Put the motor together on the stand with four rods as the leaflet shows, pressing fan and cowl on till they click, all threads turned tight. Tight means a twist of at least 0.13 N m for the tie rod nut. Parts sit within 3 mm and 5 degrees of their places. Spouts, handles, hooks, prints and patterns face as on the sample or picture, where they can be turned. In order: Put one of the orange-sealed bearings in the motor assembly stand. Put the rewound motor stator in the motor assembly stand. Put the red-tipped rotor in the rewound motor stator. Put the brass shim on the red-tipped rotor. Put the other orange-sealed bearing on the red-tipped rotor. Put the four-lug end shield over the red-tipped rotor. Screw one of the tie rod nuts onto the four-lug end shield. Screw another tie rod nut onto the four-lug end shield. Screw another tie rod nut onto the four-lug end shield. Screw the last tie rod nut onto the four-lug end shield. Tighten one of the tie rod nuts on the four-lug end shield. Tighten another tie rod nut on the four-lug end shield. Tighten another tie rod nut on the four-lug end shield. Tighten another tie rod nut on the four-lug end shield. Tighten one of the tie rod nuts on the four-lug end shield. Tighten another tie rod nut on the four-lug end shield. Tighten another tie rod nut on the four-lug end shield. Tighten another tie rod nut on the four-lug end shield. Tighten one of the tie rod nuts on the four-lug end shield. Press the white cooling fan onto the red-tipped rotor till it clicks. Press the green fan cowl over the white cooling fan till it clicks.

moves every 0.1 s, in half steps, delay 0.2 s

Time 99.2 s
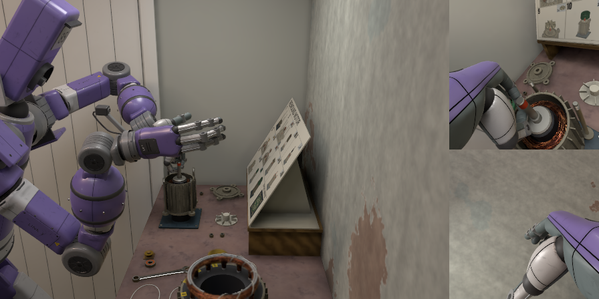C522 R485572464579482559559490420096t515488623i521606624m504606625r487607622e415655472 L458651582508600500450504413000t516461605i520452607m507455563r490457556e404580621

Lt504481488i504518485r500500501
Lt503492495i502504494m500501504r500501504
L502496496t502506501i499488500m500501509r500503507
L501492499t502512501i498482501m500501506r500501506
L501488499m500500503r500501506
L501488499t502511501m500500502
L501486499t500505500m500500504r500501503
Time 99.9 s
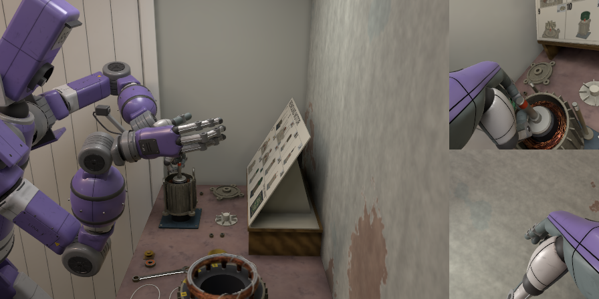C522 R485572464579482559559490420096t515488623i521606624m504606625r487607622e415655472 L458651581508600500450504413000t516465606i519442607m507456570r490459562e404580621

L500484500t500501500e497484497
L501490499503500503500e507486487
L504496493506500506500
L506500492507500507500
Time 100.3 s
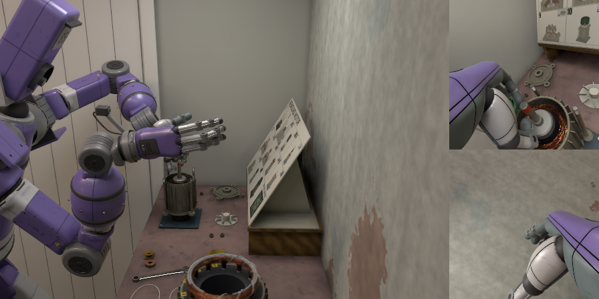C522 R485572464579482559559490419096t515488623i521606624m504606625r487607622e414655472 L458648581508600500450504413014t518474606i518433608m507457574r490460566e404578620

L504500493508500506500
L503502494
L501500499
hold
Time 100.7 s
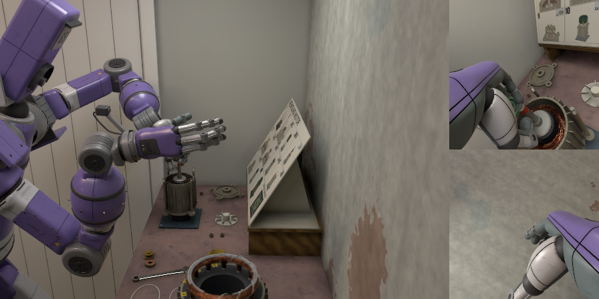C522 R485572464579482559559490419096t515488623i521606624m504606625r487607622e415655472 L459647580504600505450506414013t518473606i518433608m507456574r490460566e408577617

hold
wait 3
L501502501
hold
hold
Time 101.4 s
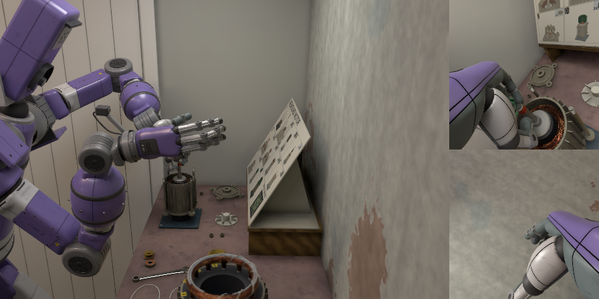C522 R485572464579482559559490420096t515488623i521606624m504606625r487607622e414655472 L459647580504600505450507414013t518473606i518433608m507456574r490460566e408577616

hold
L500500497t500495500i501505500
L502500496
L502500496i500505500
Lt500498500i500505500
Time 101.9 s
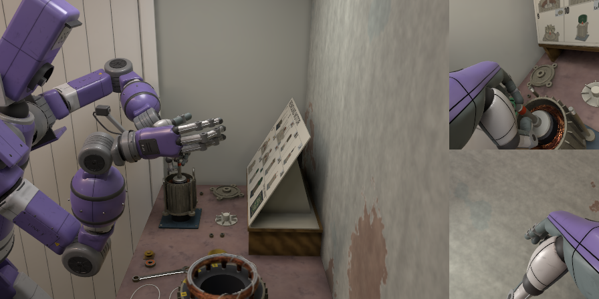C522 R485572464579482559559490420096t515488623i521606624m504606625r487607622e414655472 L459647580504600505450507414012t518472606i518434608m507456574r490460566e408577616

Li500505500
Lt500498500i501505500
Lt500497500i501505500
Lt500499500i501505500
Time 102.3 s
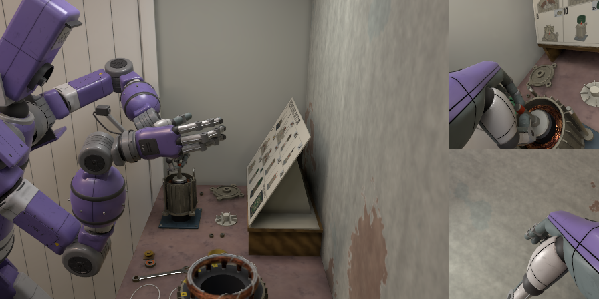C522 R485572464579482559559490420096t515488623i521606624m504606625r487607622e414655472 L459647579504600505450507414004t518468607i518441608m507456574r490460566e409577616

Lt500496498i500504497r500500499
L500500503t501489493i502511492m500500497r500500497
L498500504t502482489i503516488
L497500506t502481489i504517488m500500497r500500497
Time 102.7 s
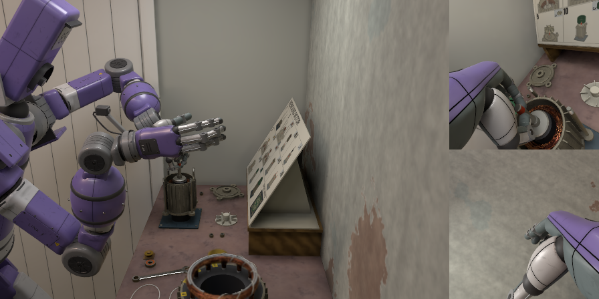C522 R485572464579482559559490420096t515488623i521606624m504606625r487607622e414655472 L459647579504600505450506414001t518467607i519445608m507456574r490460566e408577616

L497500506t502480488i504519487m500500497r500500497
L498496504m500500497
L500494503m500500497r500500497
L499492501m500500497r500499497
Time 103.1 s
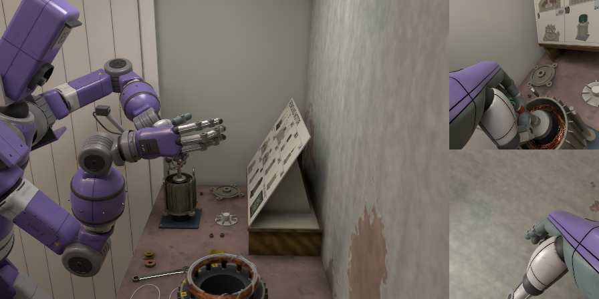C522 R485572464579482559559490420096t515488623i521606624m504606625r487607622e414655472 L459647580504600505450506414000t518466607i519445608m507456570r490460562e408577617

L500490500
Lm500500497r500499498
hold
Lt502479486i504518485m500500497r500499498
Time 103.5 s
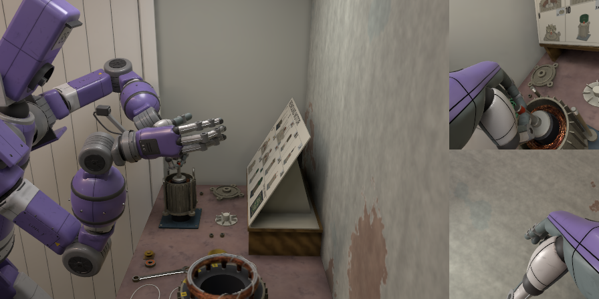C522 R485572464579483559559490420096t515488623i521606624m504606625r487607622e415655472 L459647581503600505450506414000t518466607i519445609m507456566r490459558e407577617

hold
Lt503478484i505520483m500499499r500499499
L499496499t503476483i505521482m500499499r500499499
L499502499t503474482i505523481
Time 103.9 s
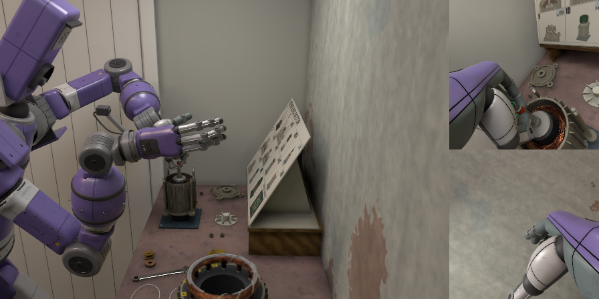C522 R485572464579483559559490420096t515488623i521606624m504606625r487607622e415655472 L459647581504600505450506414000t518466607i519445609m507456563r490458556e407577617

L497508500
L499514501
L499520501
L499526501
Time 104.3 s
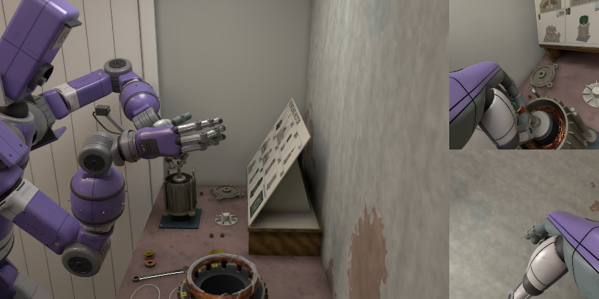C522 R485572464579482559559490419096t515488623i521606624m504606625r487607622e414655472 L459647580505600506450507414001t517466607i519445609m507455562r490457556e407577617

L496530501
L496532501
hold
hold
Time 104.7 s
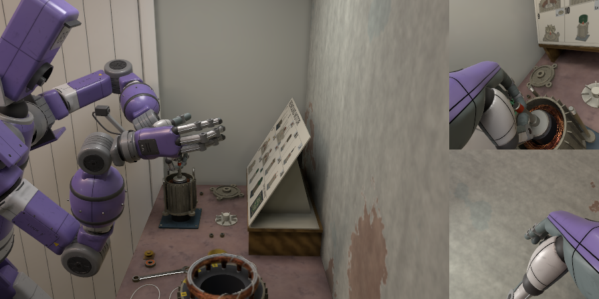C522 R485572464579482559559490420096t515488623i521606624m504606625r487607622e414655472 L459649580505600505450507414000t516465606i519445609m507455562r490457556e408578617

L497518503
hold
L497516503t504481489i504519487
L497510503t501493497i501507497
L497504503t500501500i500500501
L499500501t500502500i500499500
L497498500t500502500i500498500
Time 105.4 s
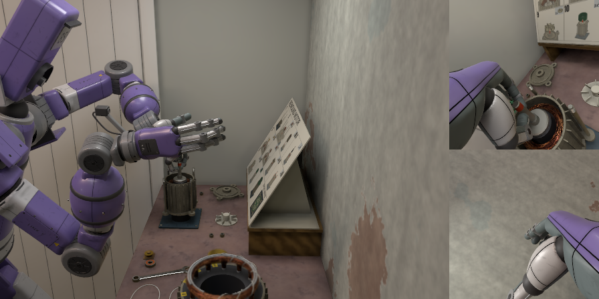C522 R485572464579482559559490420096t515488623i521606624m504606625r487607622e414655472 L459649580505600505450507414000t515465607i519445609m507455562r490457556e408579617

L499494499500498503500t500503500i500497499
L500488497498498504500t500505500i499493499m500500502r500501502
L503482494496500507500t501509501i499488499m500501506r500501505e497482497
L504478493496500507500t501505500i499491499m500502507r500503506
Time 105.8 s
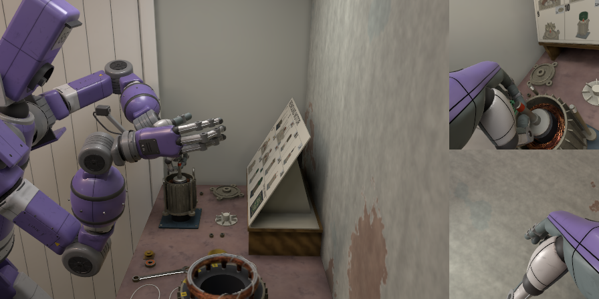C522 R485572464579482559559490420096t515488623i521606624m504606625r487607622e415655472 L459649580503600505450506414004t515468607i519443609m507455562r490457556e408578617

L503480492496500504500t501501499m500501507r500502506
L503486494496500504500m499500506r500501505
L501492499t501499500r500500504
Li500501500
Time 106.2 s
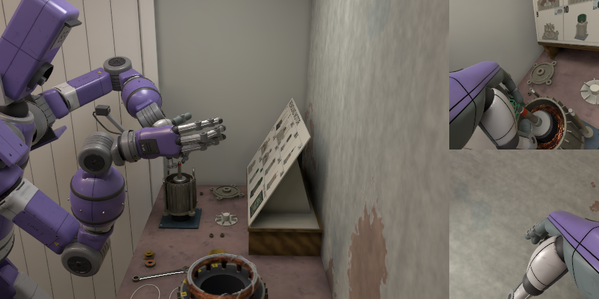C522 R485572464579482559559490419096t515488623i521606624m504606625r487607622e414655472 L459644579499600502450502413015t516475607i518432608m507457570r490460562e408575616

Lm500500501
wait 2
Lt501502504i499496506m500500505
Lt501512513i500484515m499495523
Lt500526517i503471516m499472544
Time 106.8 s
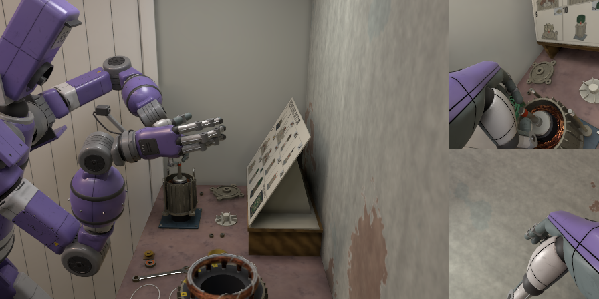C522 R485572464579482559559490420096t515488623i521606624m504606625r487607622e414655472 L459643579498600501450500413014t517474607i518433608m506457574r490460566e407575616

Lt500531512i505469509m500448543
Lt499526503i505482502m501448526
Lt497514499i504492499m501463507
Li502497499m501482500
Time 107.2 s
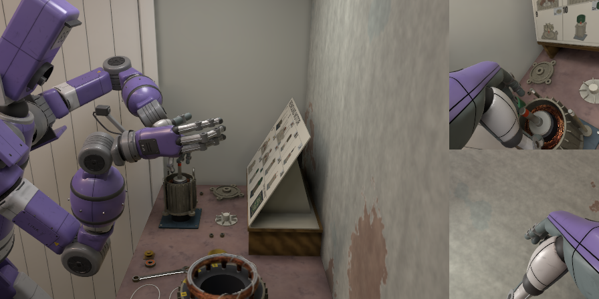C522 R485572464579482559559490420096t515488623i521606624m504606625r487607622e414655472 L459643579498600501450500413065t518498624i520403625m505432618r490460566e407575616

hold
Li501501500m501500500
Lt500495501i500508501m500505500
Lt500491501i500509501
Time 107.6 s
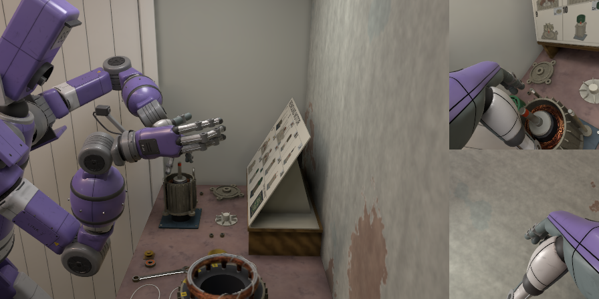C522 R485572464579482559559490420096t515488623i521606624m504606625r487607622e414655472 L459643579498600501450500413096t515512623i523394624m506394625r490460566e407575616

Li500507501m500505500
Lt500494500i500505500m500505500
Lt500495500i500505500m500505500
Lt500494500i500504500m500505500
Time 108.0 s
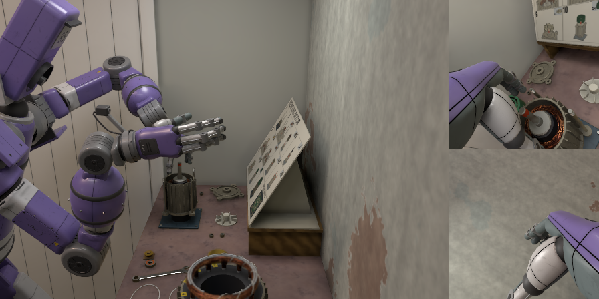C522 R485572464579482559559490420096t515488623i521606624m504606625r487607622e414655472 L459643579498600501450500413086t515503624i523404626m506400625r490460566e407575616

Lt500494500i500505500m500505500
Lt500494500i500505500m500505500
Lt500494500i500504500m500505500
Lt500494500i500505500m500505500
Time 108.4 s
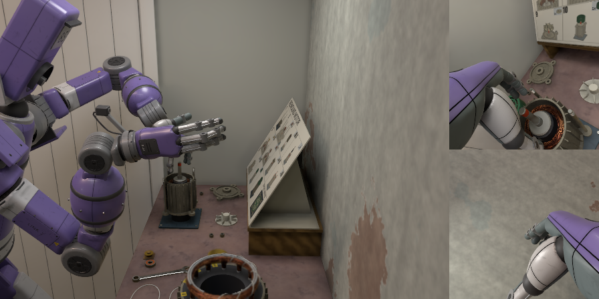C522 R485572464579482559559490420096t515488623i521606624m504606625r487607622e414655472 L459643579498600501450500413073t515496624i523410625m506407625r490460566e407575616

Lt500495500i500505500m500505500
Lt500495500i500505500m500505500
Lt500495500i500505500m500505500
Lt500496500i500505500m500505500
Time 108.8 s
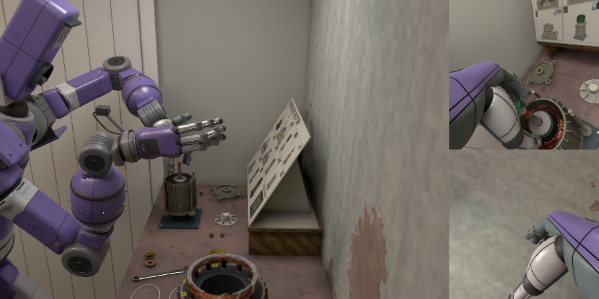C522 R485572464579482559559490420096t515488623i521606624m504606625r487607622e414655472 L459643579498600501450500413060t515490624i523417625m506413625r490460566e407575616

Lt500496500i500505500m500505500
Lt500496500i500505500m500505500
Lt500496500i500505500m500505500
Lt500497500i500505500m500505500
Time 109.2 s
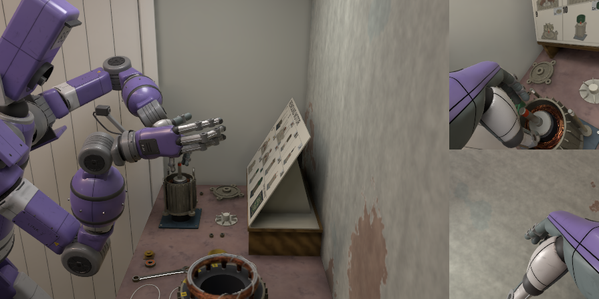C522 R485572464579482559559490420096t515488623i521606624m504606625r487607622e414655472 L459643579498600501450500413049t515485624i523423625m506419625r490460566e407575616

Lt500497500i500505500m500505500
Lt500496500i500505500m500505500
Li500505500m500505500
Lt500496500i500505500m500505500
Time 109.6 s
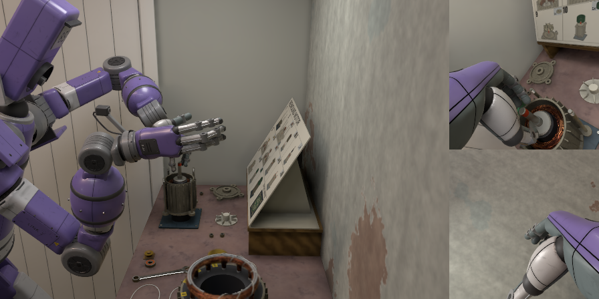C522 R485572464579482559559490420096t515488623i521606624m504606625r487607622e414655472 L459643579498600501450500413039t515481624i523429626m506425625r490460566e407575616

Lt500496500i500505500m500505500
Lt500496500i500505500m500505500
Lt500496500i500505500m500505500
Lt500496500i500506500m500505500
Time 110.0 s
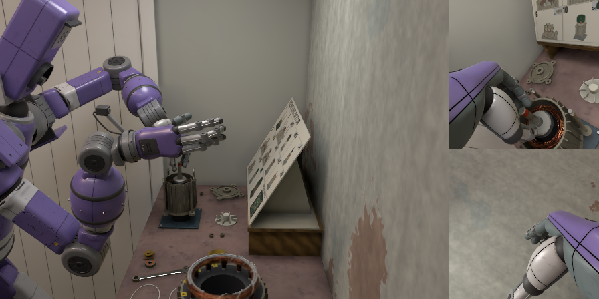C522 R485572464579482559559490420096t515488623i521606624m504606625r487607622e414655472 L459643579498600501450500413028t515476624i523435626m506432625r490460566e407575616

Lt500496500i500506500m500505500
Lt500496500i500506500m500505500
Lt500495500i500506500m500505500
Lt500495500i500501499m500505500
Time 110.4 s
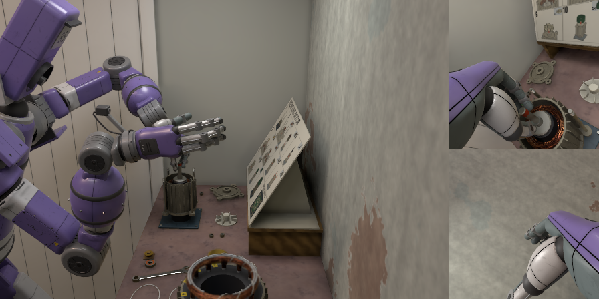C522 R485572464579482559559490420096t515488623i521606624m504606625r487607622e414655472 L459643579498600501450500413017t515472624i523442626m506438625r490460566e407575616

Lt500495500i500500499m500505500
Lt500495500m500505500
Lt500495500m500505500
Lt500495500m500500499
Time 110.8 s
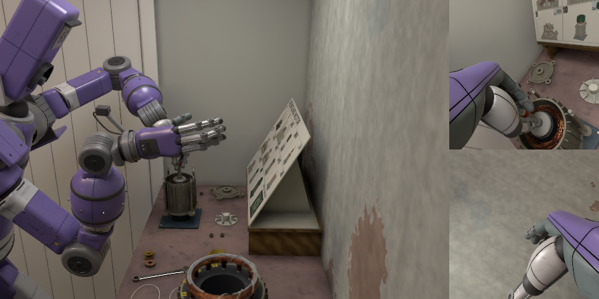C522 R485572464579482559559490420096t515488623i521606624m504606625r487607622e414655472 L459643579498600501450500413007t515466624i524444625m506444626r490460566e407575616

Lt500492497i499504499m500504497
Lt502479491i498510496m499511494r500499498
Lt503471486i497515494m499516492r500500497
Lt502477490i498511495m499512494
Li497512495m498512494r500500497
Lt501474488i497514494m497513493r500500497
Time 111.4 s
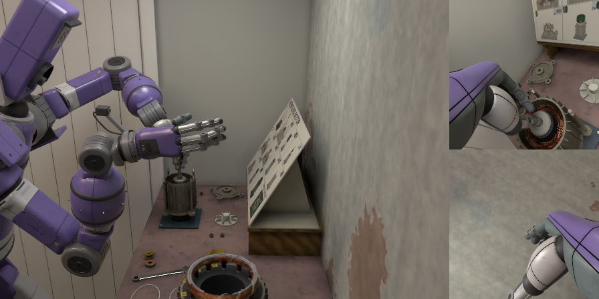C522 R485572464579483559559490420096t515488623i521606624m504606625r487607622e414655472 L459644579498600501450500413001t516462624i524445625m507446625r490459564e407575616

Lt501478490i497512495m500508496
L501500501t503477489i497512495m501505497r500499497
Lt504475488i497510496m501507497
Lt504473486i496512495m500509495r500499497
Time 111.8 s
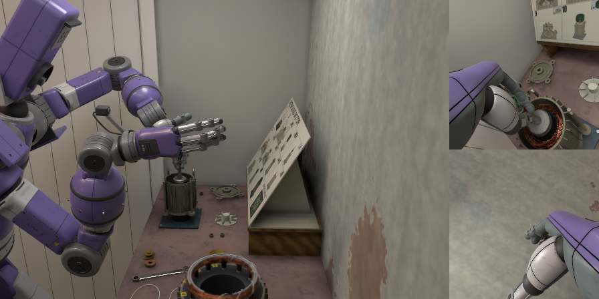C522 R485572464579482559559490419096t515488623i521606624m504606625r487607622e414655472 L459644578498600501450500413000t515458623i524449624m504453621r490460560e407575616

L504502504t503472484i495513493m499510494
Lt503470484i495515493m499511494r500499498
hold
L503502506
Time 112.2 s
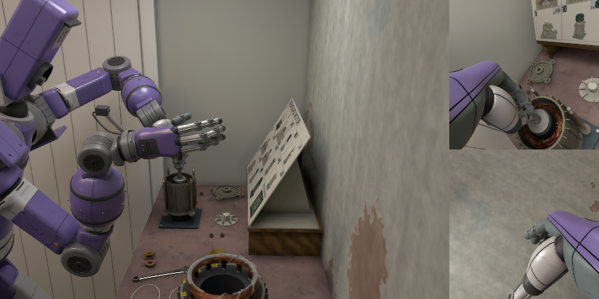C522 R485572464579482559559490419096t515488623i521606624m504606625r487607622e414655472 L459644578498600501450500413000t515456622i522450624m504453622r490458557e407575616

L504504504
Lm499511494r500499499
L503504503i495510495
L503504503
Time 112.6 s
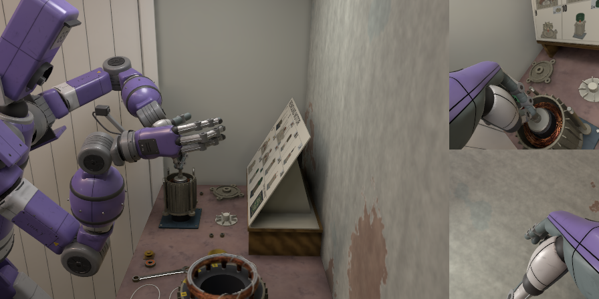C522 R485572464579482559559490420096t515488623i521606624m504606625r487607622e414655472 L459644578498600501450500413000t517454622i525453623m505454622r490458556e407575616

L501506501
Lt503473485
L501508501
L503510503
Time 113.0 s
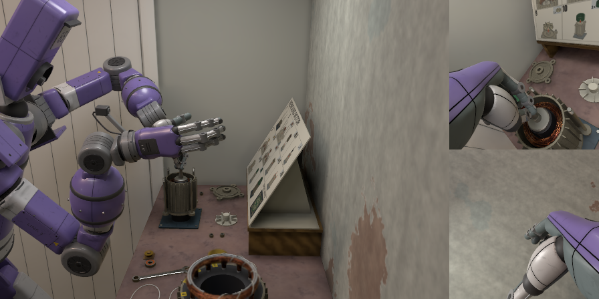C522 R485572464579482559559490420096t515488623i521606624m504606625r487607622e414655472 L459644578498600501450500413000t517453621i526452623m506454622r490457555e408575616

hold
L503510503
L503512503
L503514503
Li493511495
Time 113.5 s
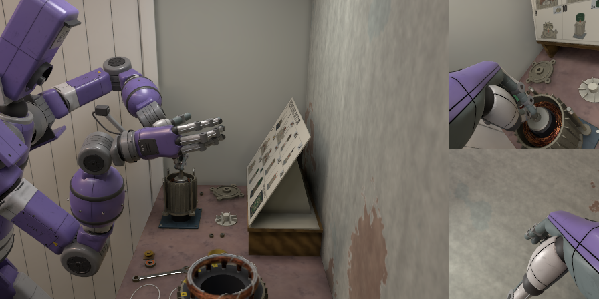C522 R485572464579482559559490420096t515488623i521606624m504606625r487607622e414655472 L459645578499600501450500413000t517452621i527452623m506454622r490457555e408576616

L500510500
Li494513494
L500512503i496516492
L500512503
